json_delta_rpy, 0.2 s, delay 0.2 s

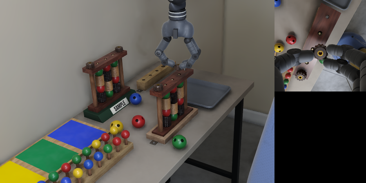R 586 -94 243, 0 1 -100, -88 -47 0, 20, tips 0 -23 159, 15 21 161, -15 17 160. Base. Camera -247 945 840, 63 -62 -46, -73 -68 -7

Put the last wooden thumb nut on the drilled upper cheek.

{"arm": {"position": {"x": 6.2, "y": -18.2, "z": -2.4}, "rotation": {"roll": 0.0, "pitch": 0.0, "yaw": 3.1}, "grip": 0.04}}
